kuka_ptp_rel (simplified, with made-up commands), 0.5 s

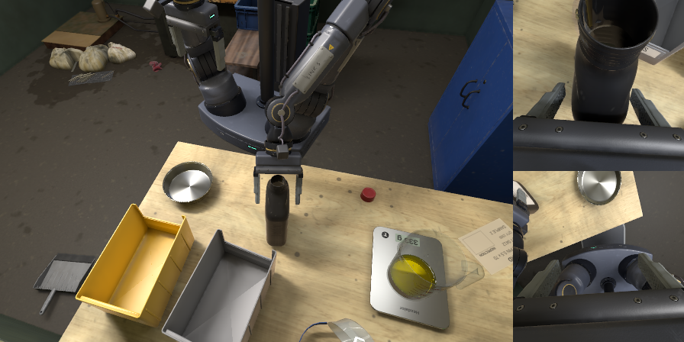R joints -51 22 7 63 -14 111 55, 308 26 385, 0 0 -100, 0 -100 0, 110. L joints 27 -1 31 132 -73 37 85, 406 298 116, 51 29 -81, 50 -87 0, 92. Torso joints 538. Camera 767 495 770, -50 -36 -79, -54 84 -4

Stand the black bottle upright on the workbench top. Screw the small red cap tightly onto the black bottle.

R: PTP_REL {A1 -0.36, A2 -0.01, A3 0.17, A4 0.88, A5 -0.40, A6 -1.44, A7 0.08}
L: PTP_REL {A1 -5.43, A2 -15.63, A3 -2.03, A4 2.73, A5 26.17, A6 6.59, A7 -17.44}
